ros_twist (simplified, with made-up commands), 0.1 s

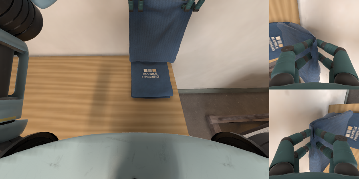R 641 -228 432, 61 0 -79, -79 0 -61, 3, tips 18 -11 128, 19 8 128, -19 10 129, -19 -8 129. L 640 -6 431, 61 0 -80, 80 0 61, 0, tips 18 8 128, 19 -8 128, -19 -9 128, -19 10 129. Base. Head 0 62. Camera 119 -2 635, 47 0 -88, 0 -100 0

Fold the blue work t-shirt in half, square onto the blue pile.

right_twist: {linear: {x: 0.074, y: 0.009, z: -0.020}, angular: {x: 0.01, y: -0.16, z: 0.01}}
right_gripper: {position: 0.000}
right_thumb: {thumb_x: 0.000, thumb_y: 0.000, thumb_z: 0.000}
right_index: {index_x: 0.000, index_y: 0.000, index_z: 0.000}
right_middle: {middle_x: 0.000, middle_y: 0.000, middle_z: 0.000}
right_ring: {ring_x: 0.000, ring_y: 0.000, ring_z: 0.000}
left_twist: {linear: {x: 0.058, y: 0.007, z: -0.014}, angular: {x: 0.00, y: -0.20, z: 0.01}}
left_gripper: {position: 0.000}
left_thumb: {thumb_x: 0.000, thumb_y: 0.000, thumb_z: 0.000}
left_index: {index_x: 0.000, index_y: 0.000, index_z: 0.000}
left_middle: {middle_x: 0.000, middle_y: 0.000, middle_z: 0.000}
left_ring: {ring_x: 0.000, ring_y: 0.000, ring_z: 0.000}
cmd_vel: {linear: {x: 0.000, y: 0.000}, angular: {z: 0.00}}
head: {pan: 0.00, tilt: 0.00}
